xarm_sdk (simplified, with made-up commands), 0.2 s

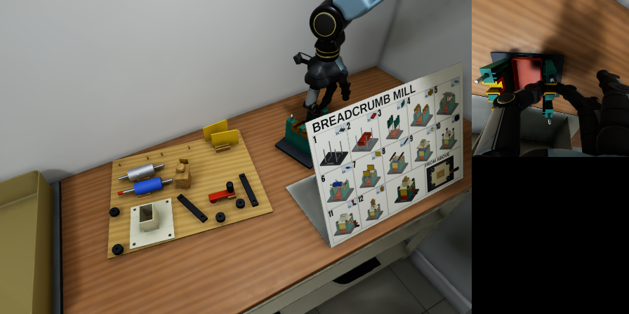R 729 -195 109, 3 -8 -100, 26 -96 8, 9, tips 0 -18 175, 30 95 176, 0 14 177, -30 95 177. Base. Camera 220 311 653, 62 -25 -74, -45 -89 -8
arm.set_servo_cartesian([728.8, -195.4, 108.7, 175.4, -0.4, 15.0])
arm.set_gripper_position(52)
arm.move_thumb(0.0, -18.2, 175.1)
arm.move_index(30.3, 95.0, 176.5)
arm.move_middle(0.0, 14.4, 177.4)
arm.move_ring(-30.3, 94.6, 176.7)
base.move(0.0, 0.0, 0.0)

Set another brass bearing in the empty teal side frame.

arm.set_servo_cartesian([728.8, -195.4, 108.2, 175.5, -0.4, 15.0])
arm.set_gripper_position(40)
arm.move_thumb(0.0, -19.2, 175.2)
arm.move_index(30.3, 94.9, 176.6)
arm.move_middle(0.0, 14.4, 177.5)
arm.move_ring(-30.3, 94.5, 176.7)
